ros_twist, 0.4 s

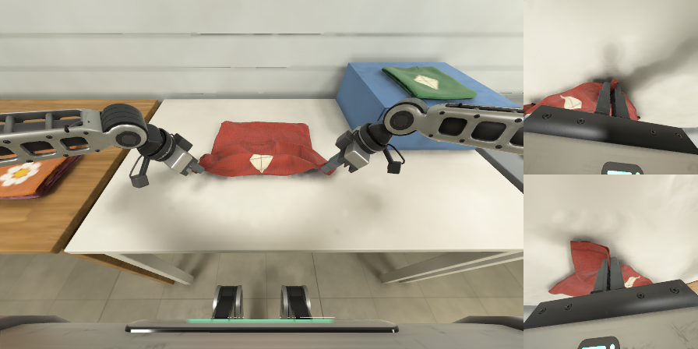R 444 -186 836, 15 43 -89, -89 45 7, 2. L 441 183 836, 32 -28 -91, 66 75 0, 5. Base. Head 0 52. Camera 115 0 1215, 62 0 -78, 0 -100 0

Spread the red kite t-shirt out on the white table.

right_twist: {linear: {x: -0.070, y: 0.002, z: -0.045}, angular: {x: -0.18, y: -0.03, z: 0.06}}
right_gripper: {position: 0.000}
left_twist: {linear: {x: -0.068, y: -0.002, z: -0.047}, angular: {x: 0.10, y: 0.11, z: -0.02}}
left_gripper: {position: 0.004}
cmd_vel: {linear: {x: 0.000, y: 0.000}, angular: {z: 0.000}}
head: {pan: 0.00, tilt: 0.00}
